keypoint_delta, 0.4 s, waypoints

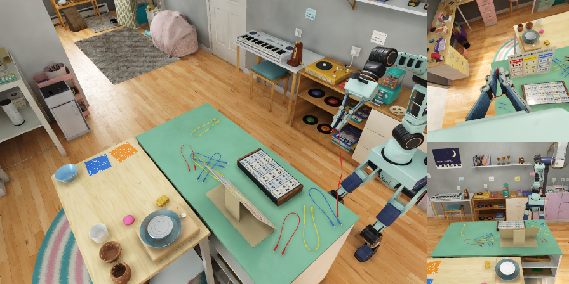R 426 687 798, -54 71 -46, -64 0 76, 8. Base. Camera 1342, -4 68 73, 100 6 0

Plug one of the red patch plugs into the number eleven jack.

R498499502499501504508501492 B510436508
